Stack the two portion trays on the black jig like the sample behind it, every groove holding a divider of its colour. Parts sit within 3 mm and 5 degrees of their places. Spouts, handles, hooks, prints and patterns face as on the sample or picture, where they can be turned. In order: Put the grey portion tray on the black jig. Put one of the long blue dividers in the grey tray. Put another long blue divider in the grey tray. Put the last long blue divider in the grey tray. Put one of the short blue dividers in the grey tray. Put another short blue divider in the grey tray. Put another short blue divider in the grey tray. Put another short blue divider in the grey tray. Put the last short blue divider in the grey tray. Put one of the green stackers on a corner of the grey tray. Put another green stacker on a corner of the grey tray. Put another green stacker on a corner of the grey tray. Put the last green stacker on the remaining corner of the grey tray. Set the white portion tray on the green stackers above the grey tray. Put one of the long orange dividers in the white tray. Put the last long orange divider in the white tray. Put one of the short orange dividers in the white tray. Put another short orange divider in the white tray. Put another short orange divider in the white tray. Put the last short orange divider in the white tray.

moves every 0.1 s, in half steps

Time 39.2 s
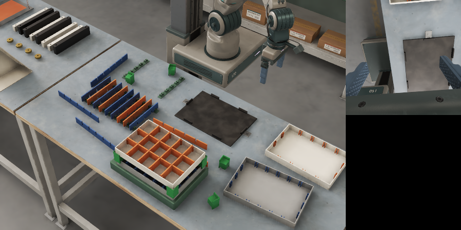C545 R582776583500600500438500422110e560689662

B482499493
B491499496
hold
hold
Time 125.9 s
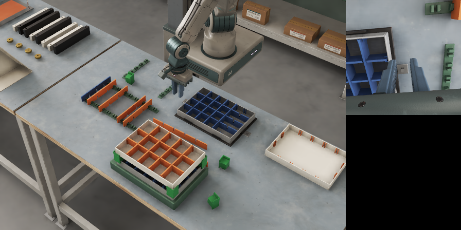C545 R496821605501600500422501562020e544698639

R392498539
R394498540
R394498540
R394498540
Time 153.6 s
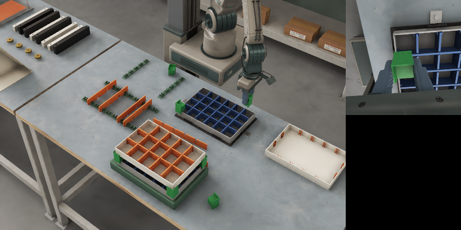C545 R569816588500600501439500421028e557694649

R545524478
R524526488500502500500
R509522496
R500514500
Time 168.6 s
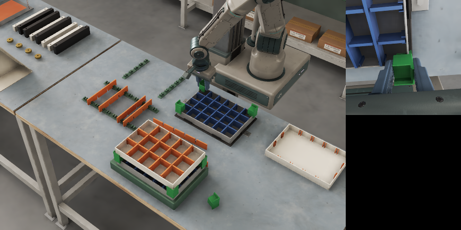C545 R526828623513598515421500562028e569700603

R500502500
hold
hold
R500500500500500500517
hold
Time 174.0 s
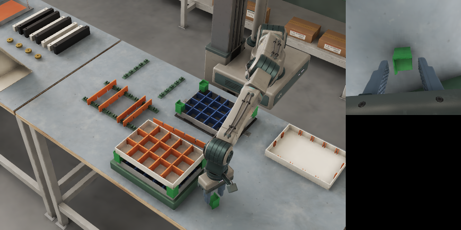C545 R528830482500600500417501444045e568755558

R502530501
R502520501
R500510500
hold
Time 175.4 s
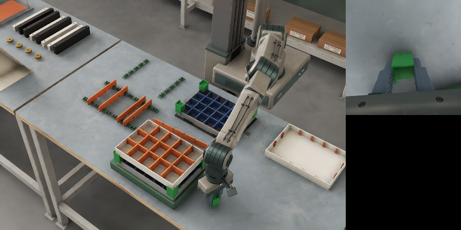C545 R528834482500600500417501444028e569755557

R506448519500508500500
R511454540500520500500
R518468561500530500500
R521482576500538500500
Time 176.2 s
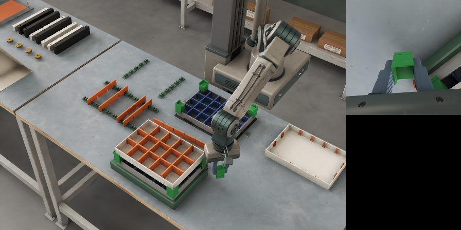C545 R535822506500600500401500483028e584726569

R524490580501540498500
R523490582500540500500
R525490583500540500500
R526490581500540500500
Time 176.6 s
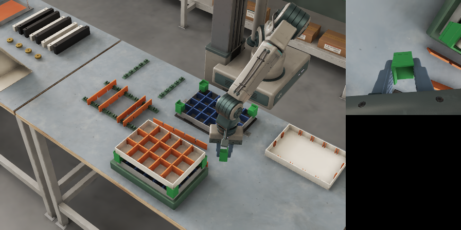C545 R539820523500600500401500512028e591715578

R524490580503540499500
R524490580503540499500
R524490580500540500500
R524490580500540500500
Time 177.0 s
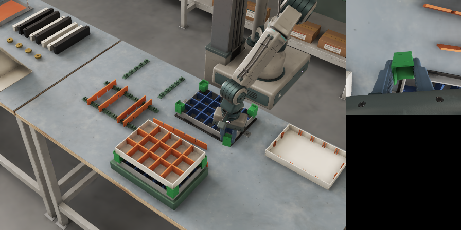C545 R544818540500600500408500540028e596706587

R523492577501540498500
R519504564501532498500e519480528
R514518548502524501500e514492512
R509524527502514501500e505502498
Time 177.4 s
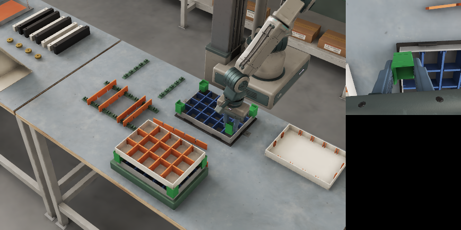C545 R548819554500600500420500560028e599702594

R503524511e498506490
R499516502e498506490
R498508499
hold
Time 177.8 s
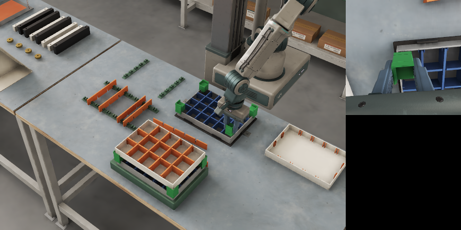C545 R548822555500600501422500562028e599703592

hold
hold
R501506498
R499512497
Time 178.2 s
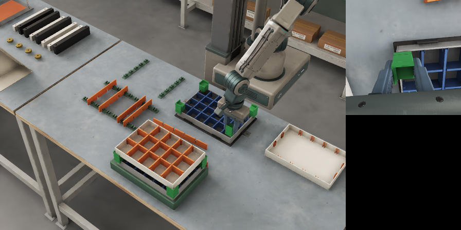C545 R548823555500600501422500562028e599703592

R499514497
R498514499
R500514500
R500514500
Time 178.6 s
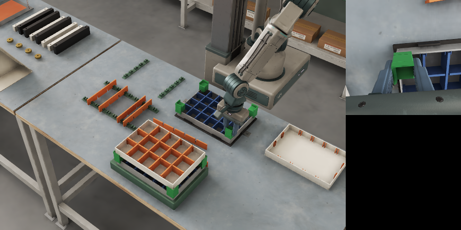C545 R548826554500600501422500562028e598705590

R501512498
R501512498
R498510499
R500506500
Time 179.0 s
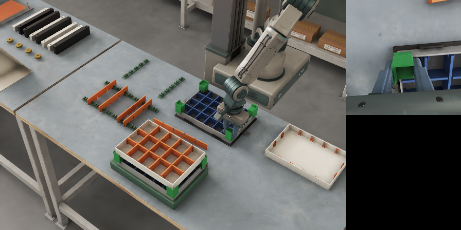C545 R548829554501600501422500562028e598706588

R500502500
hold
hold
R500500500500500500517
hold
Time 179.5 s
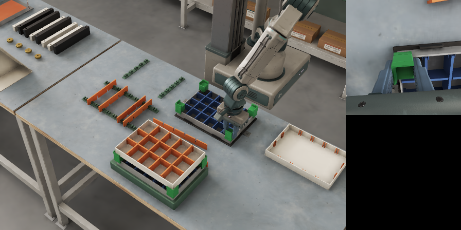C545 R548829554500600501422500562028e598706588

hold
hold
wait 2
R500490500
R500476500
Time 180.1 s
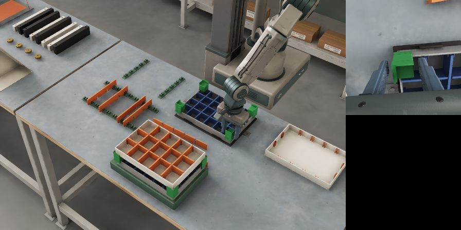C545 R548827554500600501422500562045e598706588

R501454498500498500500
R505440498500496500497
R516446490500488500500
R530462482500476500500
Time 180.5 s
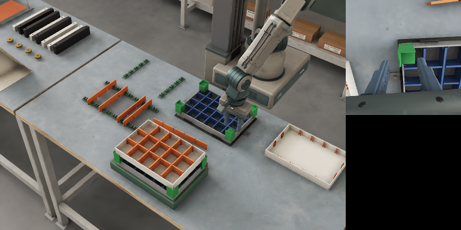C545 R550817553500600500418500557042e600701595

R542482470501468498500
R549498467501462498496
R551506466500460500500
R551506468500460500500
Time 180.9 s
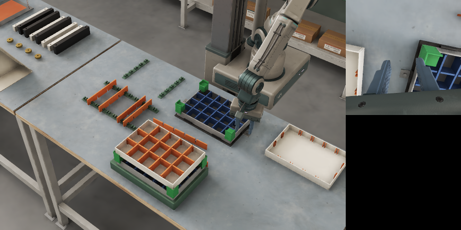C545 R560816546500600501406500533038e603700597

R551506468500460500500
R551506466500460500496
R551506466500460500500
R551506466500460500500
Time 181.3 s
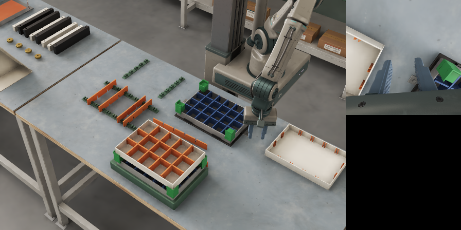C545 R571817540500600501400500505034e605701596

R551506468500460500500e518508491
R551506466498460499495e518510491
R551504466498460499500
R551506468500460500500
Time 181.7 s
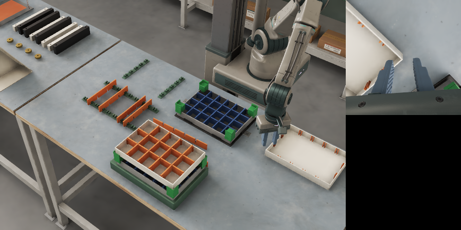C545 R582818533500600501403500476029e609703595

R551506468500460500500
R551506466500460500495
R551504466500460500500
R551506466500460500500
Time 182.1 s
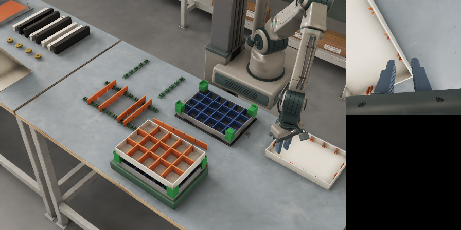C545 R593820526500600501414500449024e611705592

R551506468500460500500
R549506467499462497496
R548512468499464497500
R542522472500466500500
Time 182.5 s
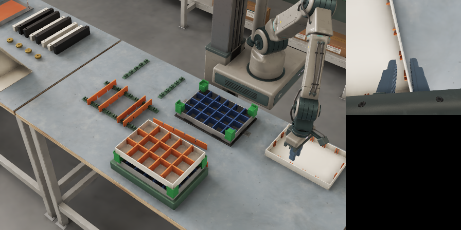C545 R603822520501600501431501428020e613708588

R530530482500478500500
R514530491500490500500
R504522497
R500512500
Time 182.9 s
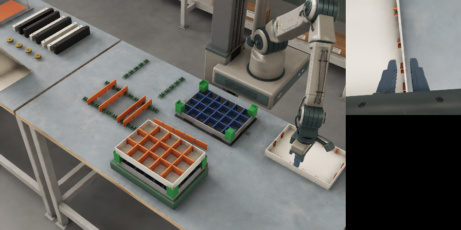C545 R606827518500600501437501422020e615712585

hold
hold
hold
R500510500
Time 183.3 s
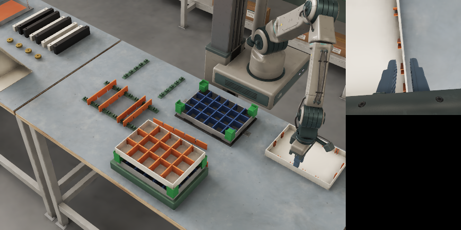C545 R606827518500600501437501423020e615712584

R498522499
R498536499
R497542501
R499538502
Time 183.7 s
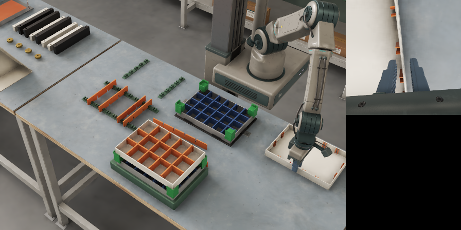C545 R605835518500600501437501423020e615715581

R500528500
R502516501
hold
hold
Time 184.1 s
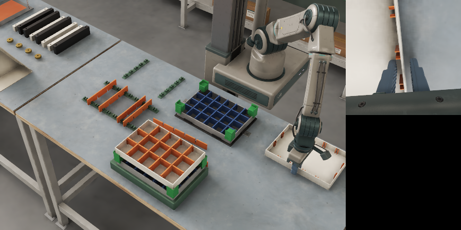C545 R605838518500600501437501423020e615717579

R500500500500500500480
hold
hold
hold
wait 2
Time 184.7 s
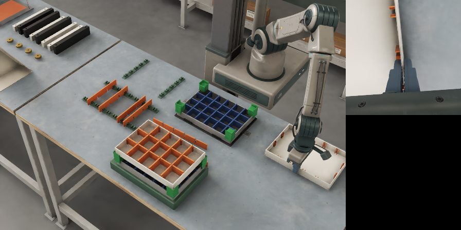C545 R605838518500600501437501423003e615717579

R500488500
R500476500
R499454502
R495434506
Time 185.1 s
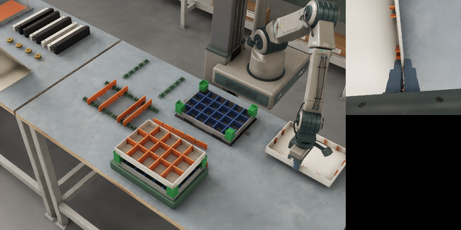C545 R605832518500600500437500423003e615714582

R483424511e493462539
R471426521
R450438535
R430450547
